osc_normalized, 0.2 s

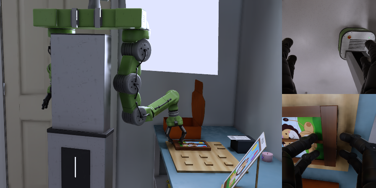R 353 -383 51, 5 -14 -99, -26 95 -14, 39, tips 18 -28 147, 18 27 147, -18 27 146, -18 -27 147. L 355 393 187, 0 0 -100, 0 -100 0, 126, tips 18 74 147, 18 -74 147, -18 -74 147, -18 74 147. Base. Camera -1335 -558 560, 96 22 -14, 23 -97 3

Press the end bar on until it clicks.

[-0.045, 0.045, 0.028, 0.067, 0.021, 0.000, 0.34, 0.000, 0.000, 0.000, 0.000, 0.000, 0.000, 0.000, 0.000, 0.000, 0.000, 0.000, 0.000, 0.000, 0.000, 0.000, 0.000, 0.000, 0.000, -1.00, 0.000, 0.000, 0.000, 0.000, 0.000, 0.000, 0.000, 0.000, 0.000, 0.000, 0.000, 0.000, 0.000, 0.000, 0.000]
